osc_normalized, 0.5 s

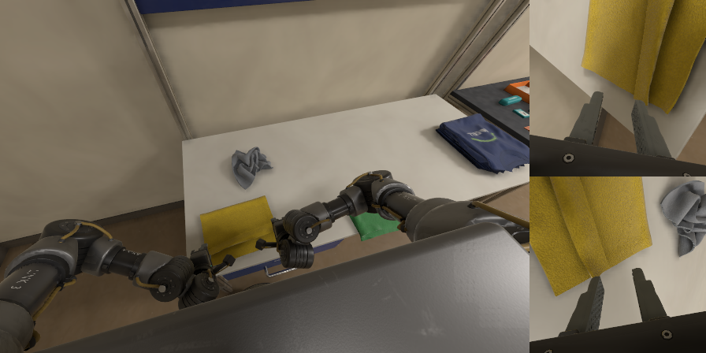R 369 -122 912, 69 5 -72, 72 5 69, 34. L 336 137 913, 69 5 -72, -72 -5 -69, 34. Base. Head -14 54. Camera 120 -18 1603, 56 -14 -81, -25 -97 0

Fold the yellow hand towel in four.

[0.003, -0.001, 0.001, 0.000, 0.000, 0.000, 0.39, 0.000, 0.000, 0.000, 0.000, 0.000, 0.000, 0.38, 0.000, 0.000, 0.000, 0.000, 0.000]
